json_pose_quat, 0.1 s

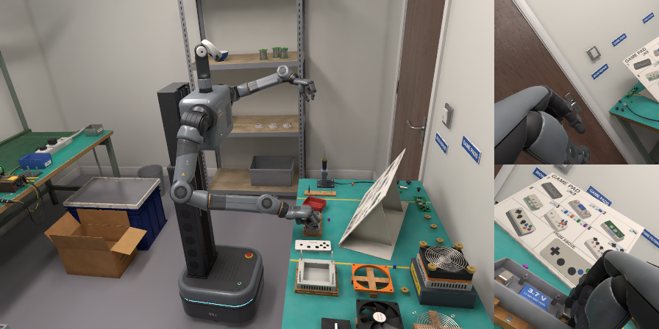R 569 -334 39, 51 7 -86, 86 1 51, 0, tips 23 44 81, 24 47 124, 6 44 75, -13 40 67. L 498 422 356, 37 -22 -90, -86 27 -42, 7, tips 16 -29 124, 25 -63 125, 6 -44 75, -13 -40 67. Base. Camera 644 -1535 910, -24 87 -44, 97 23 -8
{"right": {"position": [0.569, -0.334, 0.039], "rotation": [0.164, 0.673, 0.691, 0.209], "gripper": 0.000, "thumb": [0.023, 0.044, 0.081], "index": [0.024, 0.047, 0.124], "middle": [0.006, 0.044, 0.075], "ring": [-0.013, 0.040, 0.067]}, "left": {"position": [0.498, 0.422, 0.356], "rotation": [0.091, -0.568, 0.793, -0.201], "gripper": 0.007, "thumb": [0.016, -0.029, 0.124], "index": [0.025, -0.063, 0.125], "middle": [0.006, -0.044, 0.075], "ring": [-0.013, -0.040, 0.067]}, "base": [0.000, 0.000, 0.000]}

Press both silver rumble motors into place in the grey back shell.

{"right": {"position": [0.567, -0.335, 0.032], "rotation": [0.165, 0.672, 0.690, 0.210], "thumb": [0.024, 0.044, 0.080], "ring": [-0.013, 0.040, 0.068]}, "left": {"position": [0.498, 0.421, 0.355], "index": [0.025, -0.062, 0.125], "middle": [0.006, -0.044, 0.074], "ring": [-0.013, -0.041, 0.066]}}
